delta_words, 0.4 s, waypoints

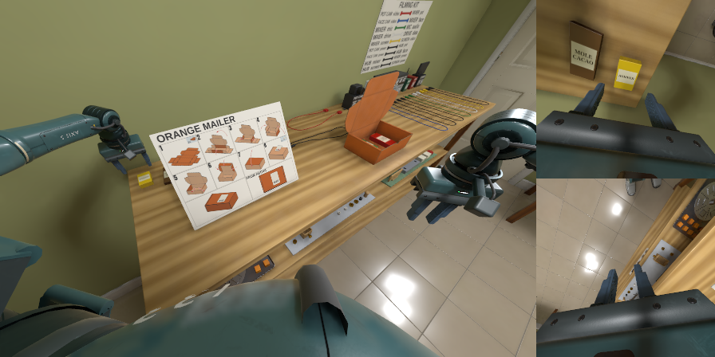R 352 345 233, 0 100 -1, -97 1 24, 30. L -486 427 505, -15 97 18, -83 -2 -56, 72. Base. Head 12 44. Camera 508, 0 70 72, 100 0 0

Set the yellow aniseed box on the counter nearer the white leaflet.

R right 0 L left 2 down 61 away 3 cw 2 B500500500
